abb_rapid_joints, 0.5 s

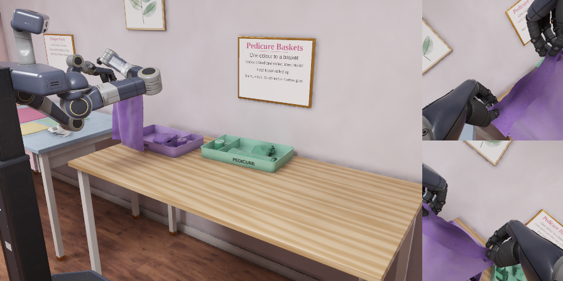R joints 22 102 -73 98 51 -81 69, 561 -4 405, 35 8 -93, 92 12 36, 0, tips 15 38 125, 23 53 126, 4 53 126, -13 47 122, -28 49 110. L joints 0 54 4 107 9 -105 -5, 565 178 374, 35 -9 -93, -92 14 -36, 2, tips 15 -38 124, 23 -54 126, 4 -55 126, -12 -47 121, -28 -49 110. Torso joints 607. Base. Camera -724 -1471 751, 75 58 -32, 61 -80 -2
T_ROB_R: MoveAbsJ [22.2,102.4,-73.0,97.5,50.9,-81.5,68.9], vmax, fine, tool0;
T_ROB_R: g_MoveTo 0.4;
T_ROB_R: Set_thumb [15.4,37.6,124.6];
T_ROB_R: Set_index [23.3,53.5,126.2];
T_ROB_R: Set_middle [4.3,52.6,125.8];
T_ROB_R: Set_ring [-12.9,47.5,121.8];
T_ROB_R: Set_little [-27.9,49.0,109.5];
T_ROB_L: MoveAbsJ [-0.2,54.4,4.0,107.4,9.2,-104.7,-5.1], vmax, fine, tool0;
T_ROB_L: g_MoveTo 1.6;
T_ROB_L: Set_thumb [15.2,-38.2,124.4];
T_ROB_L: Set_index [23.1,-54.4,125.9];
T_ROB_L: Set_middle [4.0,-55.1,126.4];
T_ROB_L: Set_ring [-12.3,-47.3,121.2];
T_ROB_L: Set_little [-27.7,-49.1,109.5];
Set_torso [607.4];
Set_base [0.0,0.0,0.0];

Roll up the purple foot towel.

T_ROB_R: MoveAbsJ [22.1,103.4,-71.4,95.9,51.9,-81.7,67.1], vmax, fine, tool0;
T_ROB_R: g_MoveTo 0.0;
T_ROB_R: Set_thumb [17.4,61.7,114.4];
T_ROB_R: Set_index [20.1,38.7,120.0];
T_ROB_R: Set_middle [4.7,45.2,122.0];
T_ROB_R: Set_ring [-12.9,47.3,121.7];
T_ROB_R: Set_little [-27.7,49.8,109.5];
T_ROB_L: MoveAbsJ [0.0,56.7,4.0,106.3,9.3,-105.0,-5.2], vmax, fine, tool0;
T_ROB_L: g_MoveTo 0.0;
T_ROB_L: Set_thumb [17.7,-60.9,115.0];
T_ROB_L: Set_index [20.4,-40.4,120.1];
T_ROB_L: Set_middle [4.6,-46.3,122.1];
T_ROB_L: Set_ring [-12.2,-47.6,121.6];
T_ROB_L: Set_little [-27.6,-49.9,109.5];
